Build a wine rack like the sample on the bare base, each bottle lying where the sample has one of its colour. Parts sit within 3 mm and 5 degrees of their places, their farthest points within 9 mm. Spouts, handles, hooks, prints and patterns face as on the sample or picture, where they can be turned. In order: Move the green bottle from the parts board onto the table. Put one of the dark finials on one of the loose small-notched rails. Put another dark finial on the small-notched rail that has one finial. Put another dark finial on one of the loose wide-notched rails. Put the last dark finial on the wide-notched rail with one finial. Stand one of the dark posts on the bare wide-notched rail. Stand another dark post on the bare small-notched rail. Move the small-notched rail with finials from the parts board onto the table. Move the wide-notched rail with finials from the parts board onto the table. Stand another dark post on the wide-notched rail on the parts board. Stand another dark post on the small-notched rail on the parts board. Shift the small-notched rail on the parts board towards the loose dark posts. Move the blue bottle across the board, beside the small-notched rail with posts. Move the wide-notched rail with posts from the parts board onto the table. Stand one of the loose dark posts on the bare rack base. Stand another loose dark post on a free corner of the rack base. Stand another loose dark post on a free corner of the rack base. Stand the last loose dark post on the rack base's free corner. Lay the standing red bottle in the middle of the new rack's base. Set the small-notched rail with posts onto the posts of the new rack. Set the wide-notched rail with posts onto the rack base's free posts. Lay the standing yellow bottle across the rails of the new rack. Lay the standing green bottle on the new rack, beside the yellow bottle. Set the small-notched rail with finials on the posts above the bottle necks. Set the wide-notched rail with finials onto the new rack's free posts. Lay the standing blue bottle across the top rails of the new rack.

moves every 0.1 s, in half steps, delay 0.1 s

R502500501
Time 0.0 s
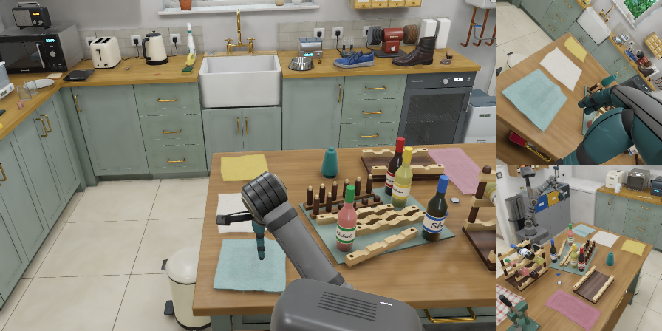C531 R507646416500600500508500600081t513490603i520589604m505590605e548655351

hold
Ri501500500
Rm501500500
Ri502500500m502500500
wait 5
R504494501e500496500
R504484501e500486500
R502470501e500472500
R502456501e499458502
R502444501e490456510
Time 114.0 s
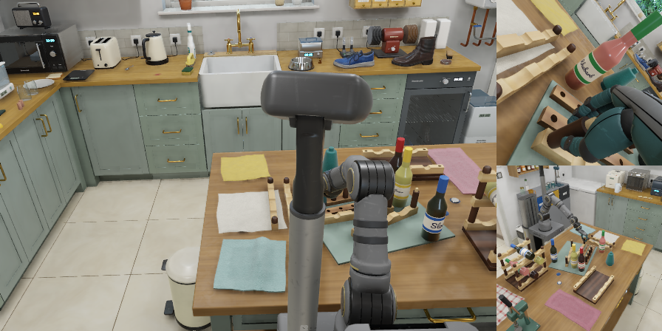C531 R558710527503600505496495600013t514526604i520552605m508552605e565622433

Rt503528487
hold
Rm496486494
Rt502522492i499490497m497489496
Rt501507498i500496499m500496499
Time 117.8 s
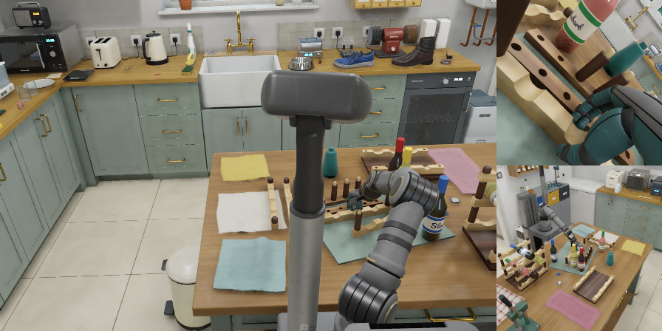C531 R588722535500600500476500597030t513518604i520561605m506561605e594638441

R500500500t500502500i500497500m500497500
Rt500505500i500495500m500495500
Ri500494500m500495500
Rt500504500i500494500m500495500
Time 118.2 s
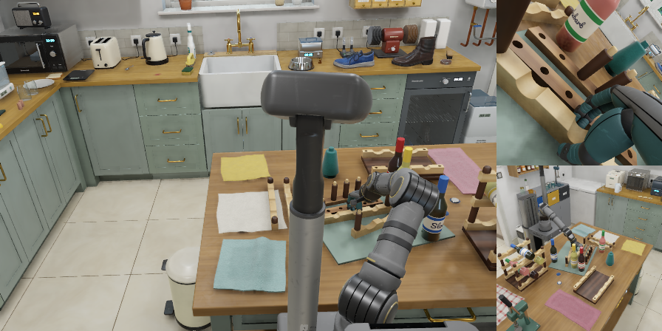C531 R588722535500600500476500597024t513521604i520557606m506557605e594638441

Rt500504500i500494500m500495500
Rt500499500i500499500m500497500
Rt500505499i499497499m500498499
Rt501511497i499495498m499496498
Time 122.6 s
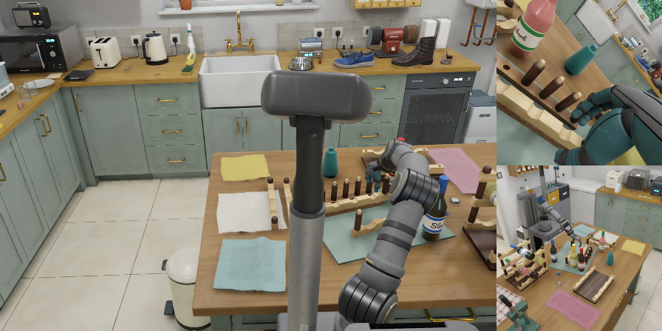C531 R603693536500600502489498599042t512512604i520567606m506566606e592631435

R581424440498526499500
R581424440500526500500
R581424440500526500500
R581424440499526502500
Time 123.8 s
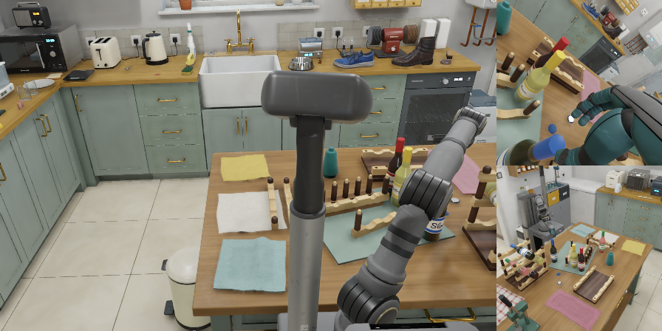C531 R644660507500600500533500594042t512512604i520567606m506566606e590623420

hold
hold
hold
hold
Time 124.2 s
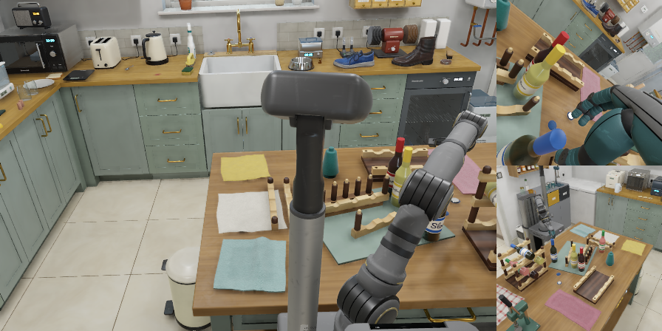C531 R644661507501600500533500594042t512512604i520567606m506566606e590623420

R499516502502500501500
R497532500
R497544500
R500546500
R500546500
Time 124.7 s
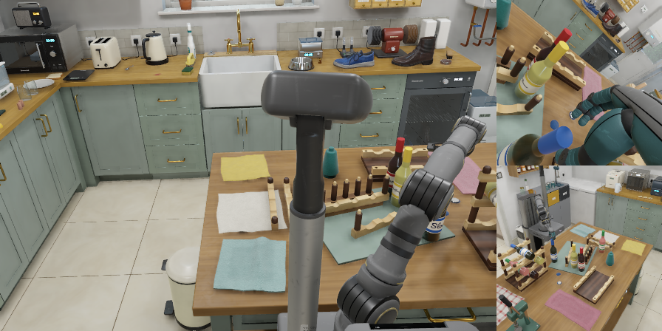C531 R644666507500600500533500594042t512512604i520567606m506566606e590622419

R500542500
R499528502
hold
hold
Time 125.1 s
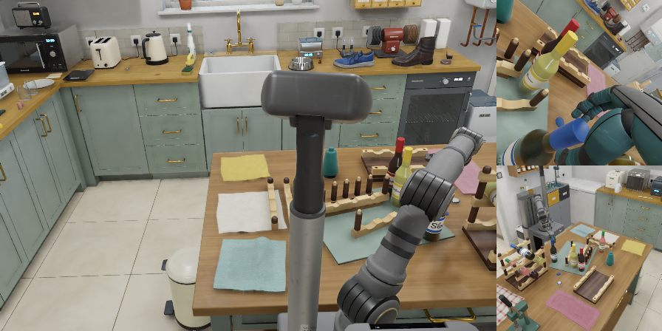C531 R644673507500600500533500594042t512512604i520567606m506566606e590622419

R500500500t500504500i500497500m500497500
Rt500509500i500491500m500491500
Rt500512500i500488500m500487500
Rt500511500i500488499m500489499
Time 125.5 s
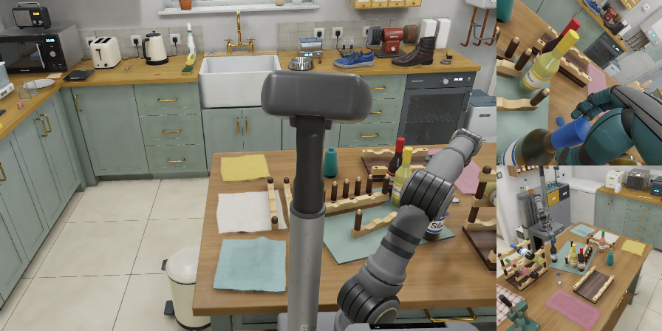C531 R644673507500600500533500594035t512516604i520563606m506563606e590622419

Rt501504499i499497499m500497499
Rt501510497i499497498m499496497
Rt502518494i498494498m499492496
Rt502518494i499492498m499491496
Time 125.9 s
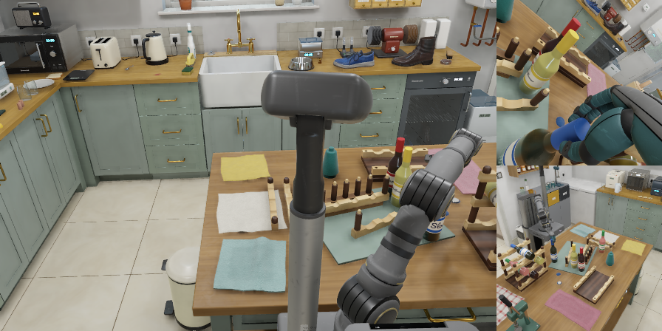C531 R644673507500600500533500594020t513523604i520556605m505556605e590622419

R499494502t502518494i499490497m500489496
R498474503i499489497
R491450508500498500500t501518494
R471432523500494500500
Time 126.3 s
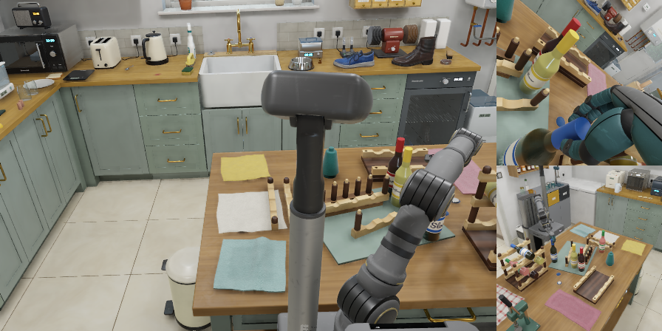C531 R644673507500600500533500594019t513524604i521555605m505556605e590622419

R445430541500490500500
R422442559500488500500
R409456570500486500500
R401468574500484500500
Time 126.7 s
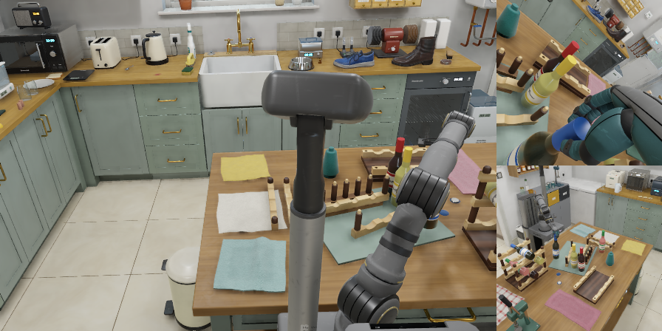C531 R634661515500600500528500596019t512524604i521554605m505556605e588623423

R395474572500484500500
R389480563500484500500
R385488552500484500500e480502520
R380494538500484500500
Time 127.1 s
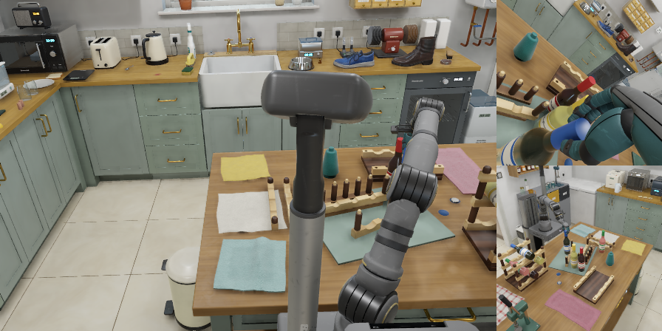C531 R618658525500600500520500598019t512524604i521554605m505556605e585624428

R377502526502484501500
R376510510502486501500
R375518498502486501500
R377524489500486500500
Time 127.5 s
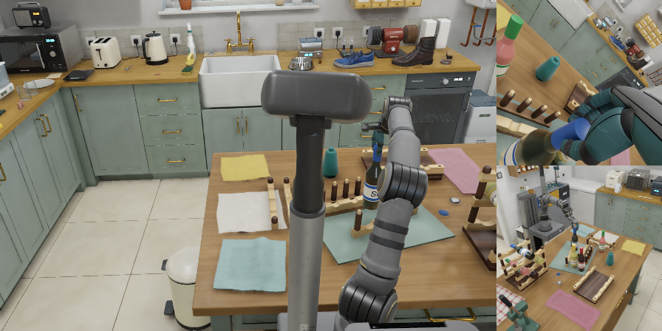C531 R594659531500600500509500600019t512524604i521554605m505556605e578621427

R379526483500486500500
R383528481500486500500
R394530482500488500500
R428538487499492502500
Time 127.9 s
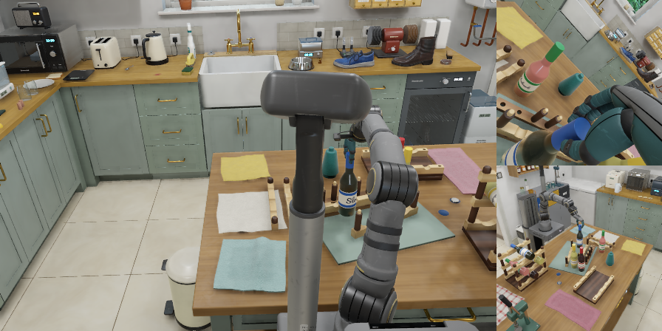C531 R572664528500600500501500600019t512524604i521554605m505556605e572618422

R462540492
R488530496499498502500
hold
hold
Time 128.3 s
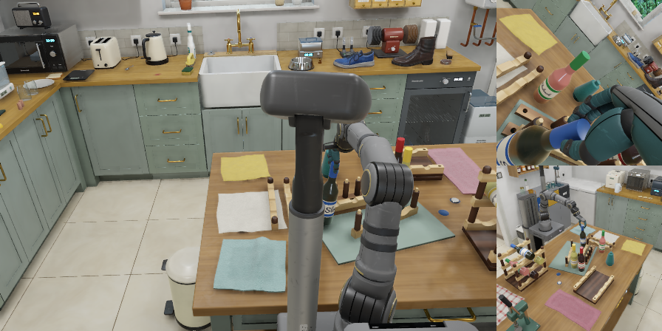C531 R565671526500600500498500600019t512524604i521554605m505556605e571617422

hold
hold
R502498501501500506500
R502502501503500510500
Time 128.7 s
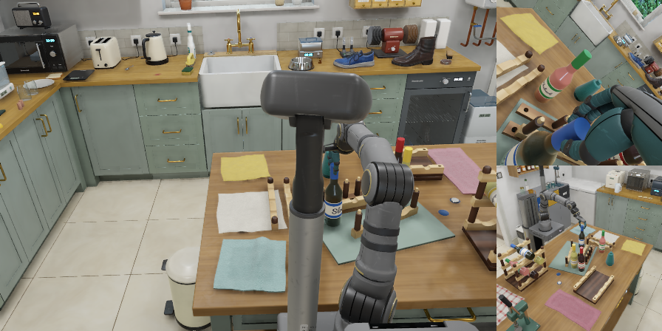C531 R565671526500600500498500600019t512524604i521554605m505555605e571617422

R504504501503500512500
R506504499502500514500
R506506499
R503508500
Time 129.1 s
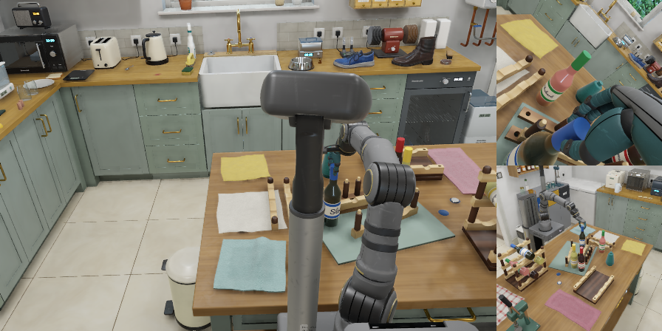C531 R565672526492600501498499600019t512524604i521554605m505555605e572617422

hold
hold
hold
R500504500t501515495i498494498m500493497
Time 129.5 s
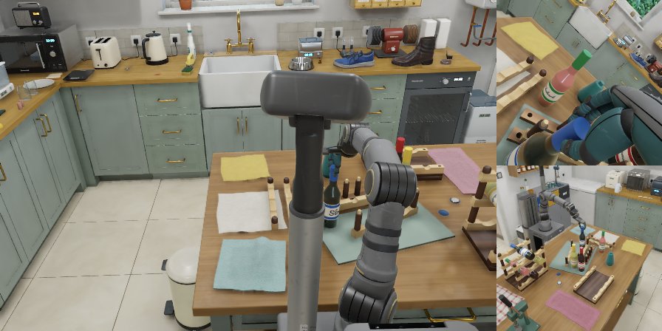C531 R565673526491600501498499600018t512524604i521554605m505555605e572617422

Rt500505499i499498500m500497500
Rt500499500i500501500m500501500
Rt500499500m500501500
Rt500498500i500502500m500502500
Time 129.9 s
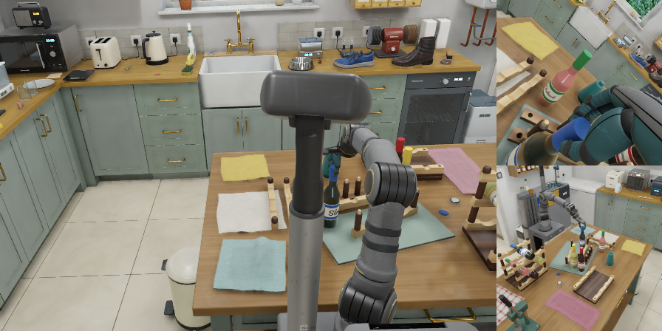C531 R565673526491600501498498600021t512522604i521556605m505557605e572617422

Rt500498500i500502500m500502500
Rt500495500i500506500m500505500
Rt500492500i500509500m500508500
R502498501i500507500
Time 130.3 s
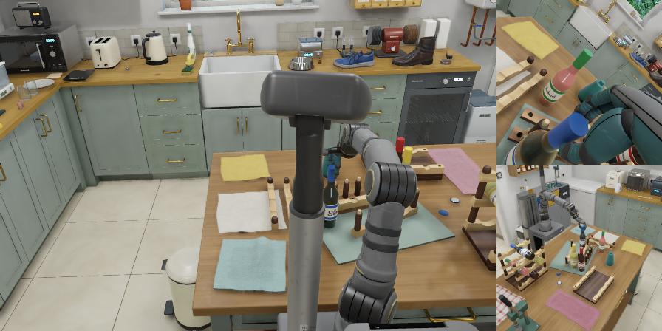C531 R565674526491600501498499600032t512517604i521562605m505562605e572618422

hold
hold
Ri499500500
R501496498
R503474500
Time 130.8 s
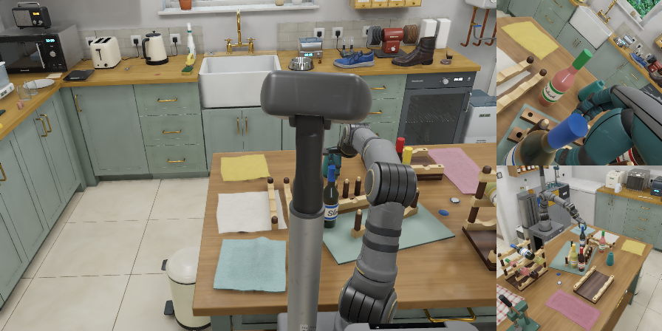C531 R565673526491600501498499600040t512513604i520565605m505566605e572618422

R510452500500498500500t500503500i500497500m500497500
R531460498500492497500t501504500i500498500m500498500
R557486497500486497500t501511499i500496500m500495499
R577530497501480496500t500501500i500499500m500499500
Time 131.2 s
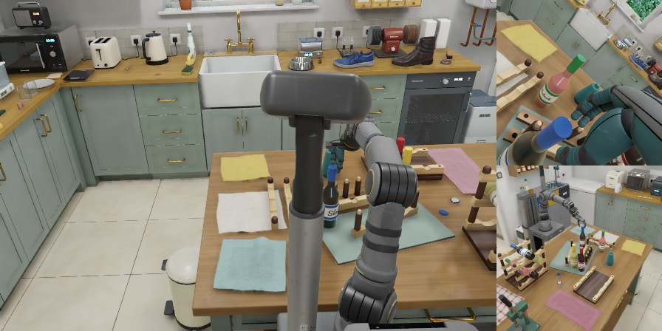C531 R570668526492600501494499600033t513517604i520563605m505563605e574618422

R586564498501476496500t500507499i500496499m500495499
R590584496501474496500t500497500i500501500m500501500e561524515
R590590496501474496500
R588590495501474496500t500496501
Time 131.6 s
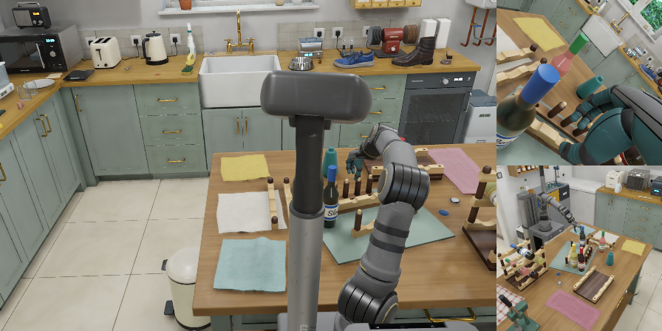C531 R583678526494600500481499598029t513519604i520561605m505561605e580620424

R588592495501474496500
R588592495501474496500
R588592495502474494500
R588592495500474493500
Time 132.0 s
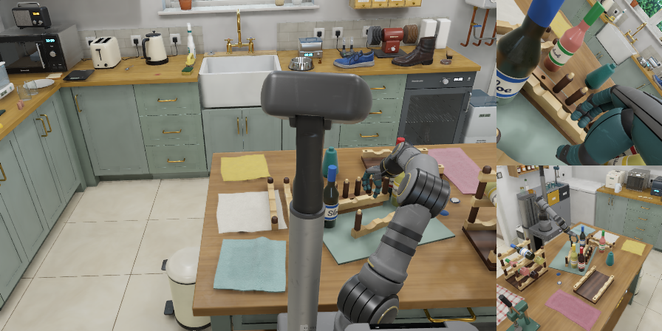C531 R599694525497600500466499594034t513516605i520563605m505563605e592627427

R581590495500476493500
R557582497501484496500
R531570498501490498500
R512544501
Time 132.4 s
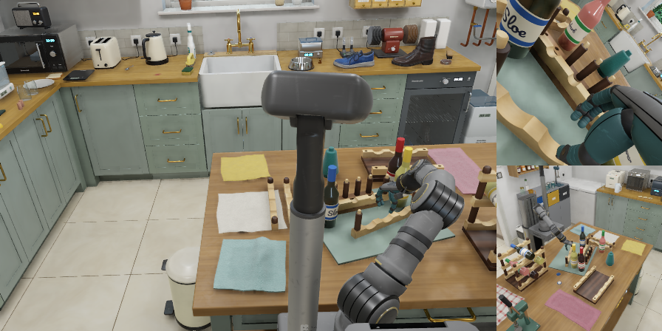C531 R612711524500600500454500589034t513516605i520563605m505563605e604639432

hold
R500506500
hold
hold
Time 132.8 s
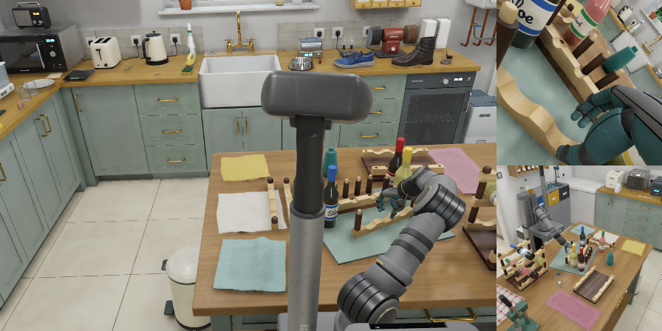C531 R612714524500600500453500588034t513516605i520563605m505563605e605641432

R499518502498502499500
R499536502
R499550502
R500550500
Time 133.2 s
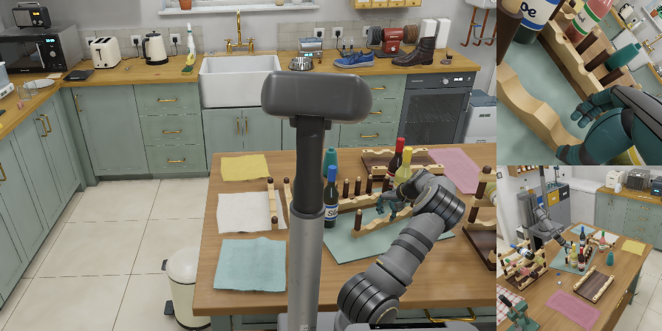C531 R612718525500600500453500588034t513516605i520563605m505563605e606642433

R500534500
R500518500
hold
Rt500504500i500498500m500498500
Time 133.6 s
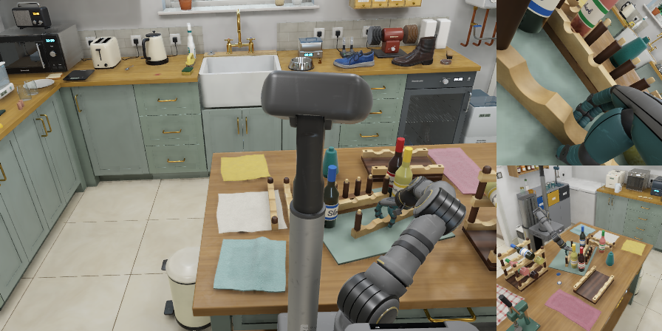C531 R612724525500600500454500589034t513516605i520563605m505563605e607645434

Rt500506500i500496500m500496500
Ri500496500
Rt500505500i500496500m500496500
Rt500504500i500496500m500496500
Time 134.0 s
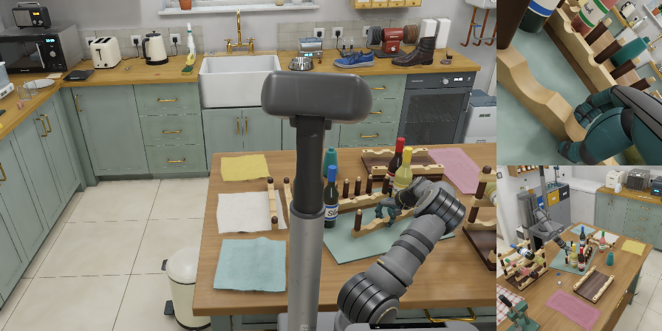C531 R612724525500600500454500589024t513522605i520558605m505559605e607645434

Rt500504500i500496500m500496500
Rt500499500i500496500m500498500
Rt500505499i500499500
Rt501511497i500497499m500497499
Rt501516495i499495498m500495498
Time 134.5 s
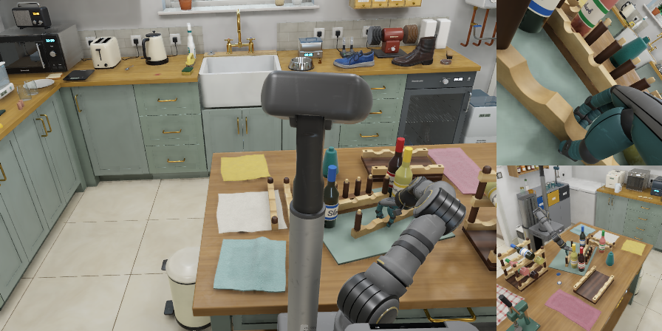C531 R612724525500600500454500589021t513523605i520556605m505556605e607645434

R500496500t501514496
R498474496t501514496i499493498m499493498
R492452484i499492498
R477448453
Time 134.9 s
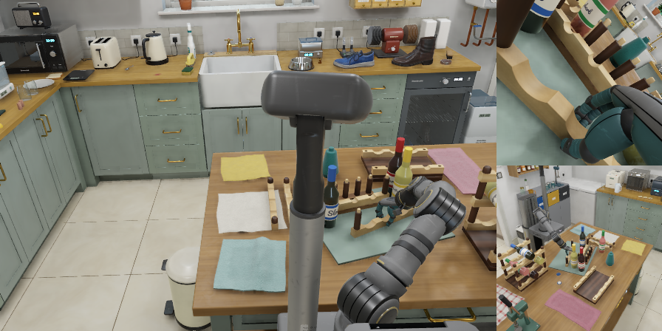C531 R612721524500600500454500589018t513525604i520556605m505556605e606642433

R459458420500498500500
R447468399
R442472390
R441474387499498502500
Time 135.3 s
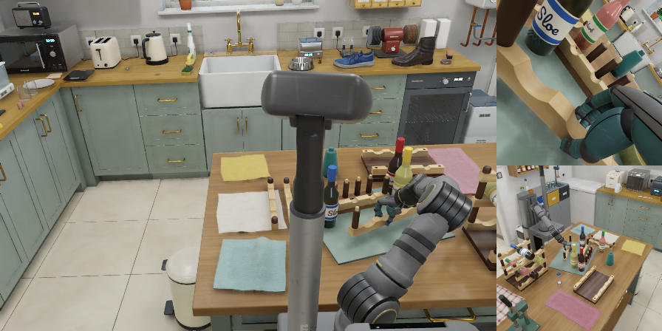C531 R605714511501600500453500588018t513525604i520556605m505556605e602630419

R442476386e447440409
R442476386499496502500e436446411
R442476390e420450419
R450480406
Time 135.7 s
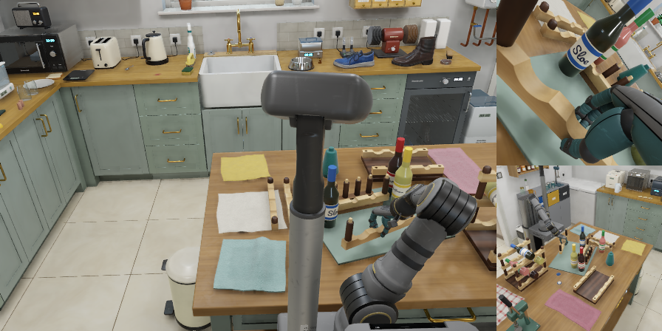C531 R597710493500600501452499588018t513525604i520556605m505556605e595622407

R460488426497498500500
R474494454
hold
R498498493
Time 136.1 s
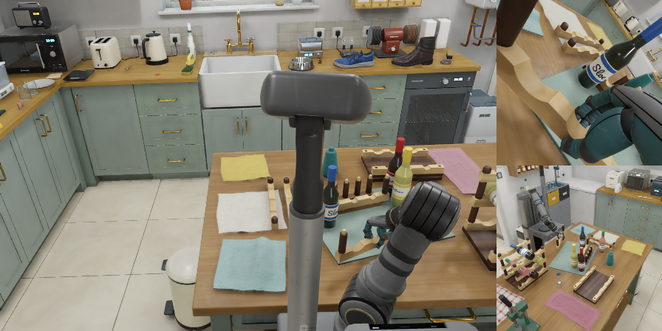C531 R590707479501600500451500587018t513525604i520556605m505556605e582616398

hold
hold
hold
B499503500
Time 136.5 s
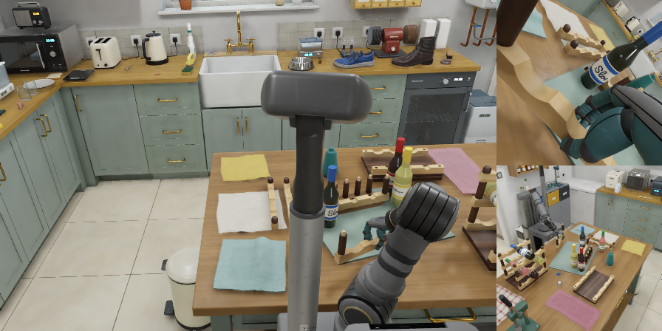C531 R589707478500600500451500587018t513525604i520556605m505556605e581616397

B498509500
B496515500
B494521500
B492527500
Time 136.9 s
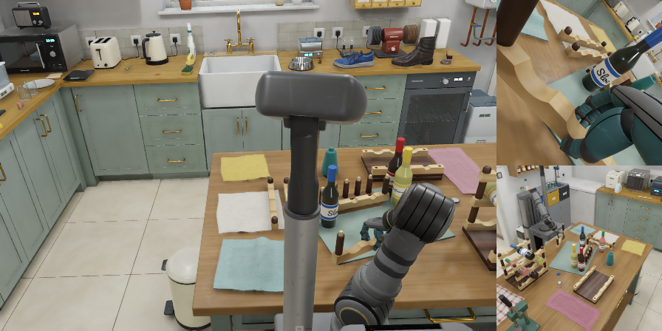C531 R585707477500600500451500587018t513525604i520556605m505556605e576616395

B491533500
B490538500
B489544500
B487549500
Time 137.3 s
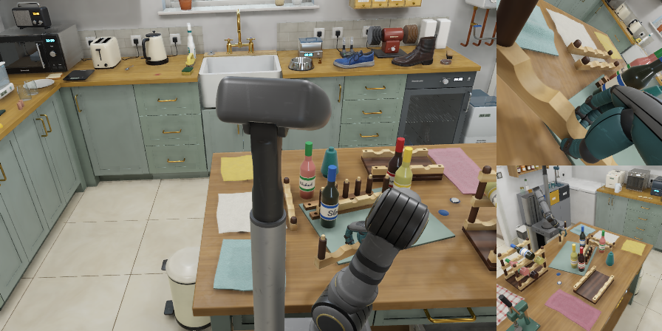C531 R572707473500600500451500587018t513525604i520556605m505556605e564616392

B486553500
Rt500513496m500493497 B485556500
R499500502 B484560500
B483563500
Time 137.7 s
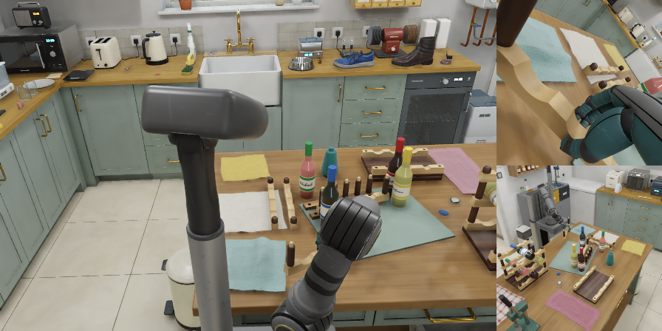C531 R550707467500600500451500587018t513525604i520556605m505556605e542616386

B482566499
B482568499
B482570500
B481570500
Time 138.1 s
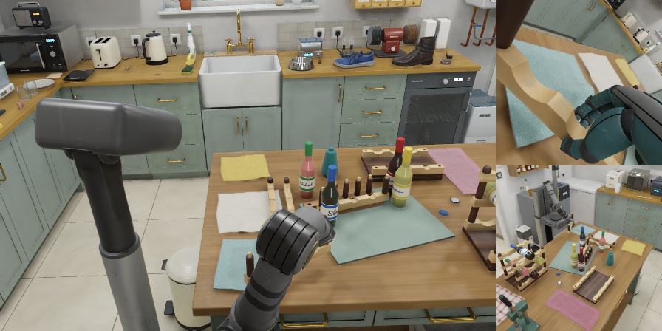C531 R518707458500600500451500587018t512525604i520556605m505556605e506616375

B481570500
B481570500
B481570500
B482569500
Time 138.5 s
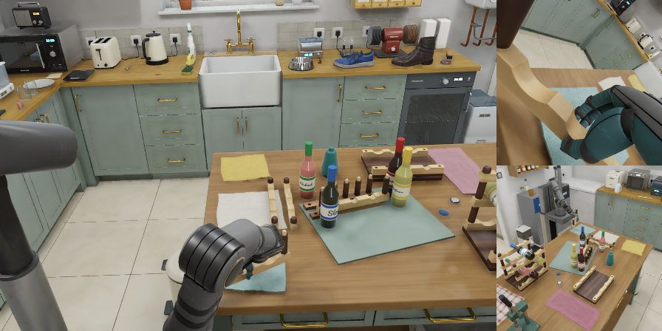C531 R491707450500600500451500587018t512525604i520556605m505556605e483616369

B482567500
B483564500
B484562500
B485558500
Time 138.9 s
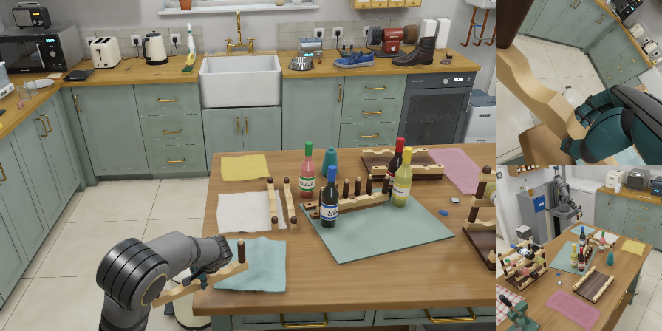C531 R458707441500600500451500587018t512525604i520556605m505556605e447616359

B485554500
B486550500
B488546500
B490540499
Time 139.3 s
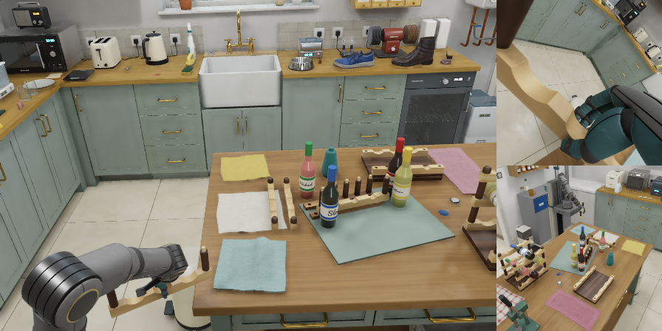C531 R438707435500600500451500587018t512525604i520556605m505556605e430616354

B491535499
B492529500
B493524500
B495518500
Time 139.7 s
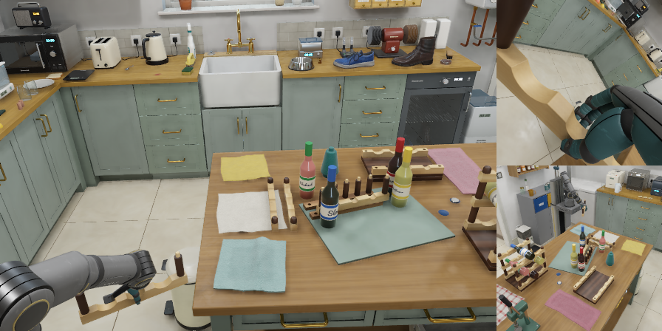C531 R422707431500600500451500587018t512525604i520556605m505556605e414616349

B497511500
B499505500
B500503498
B500506492
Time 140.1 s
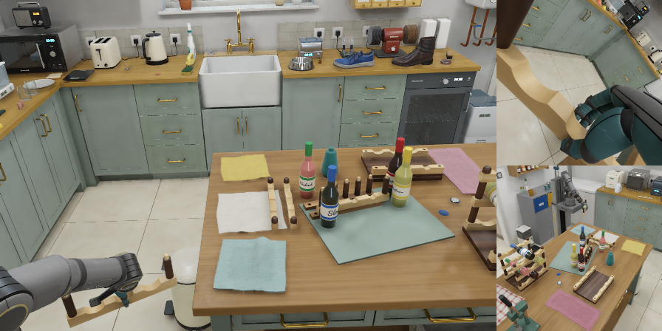C531 R417707429500600500451500587018t512525604i520556605m505556605e409616348

B500511485
Rt502513496m500493497 B500516478
B501521472
B501525465
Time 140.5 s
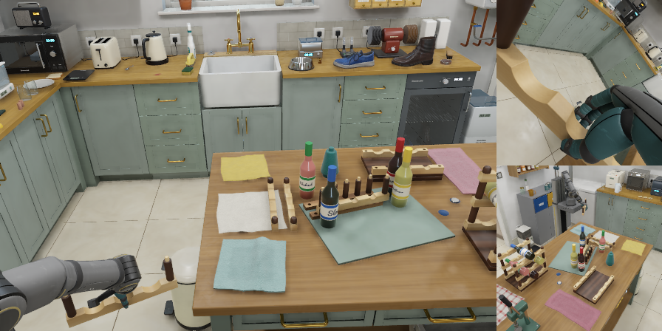C531 R416707428500600500456500590018t513525604i520556605m505556605e403616347

B501530458
B501535453
B502539447
B503542442
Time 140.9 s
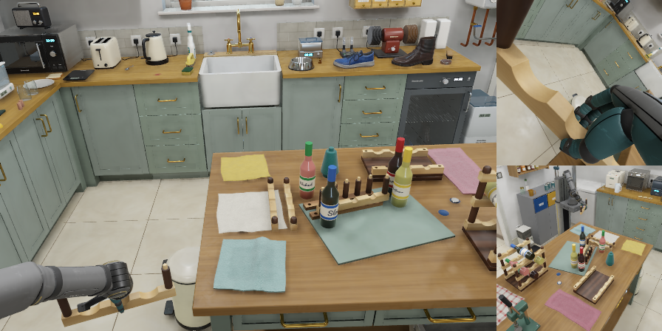C531 R414707424500600500468500595018t513525604i520556605m505555605e390616346

B503546437
B503549433
B503552429
B504554425
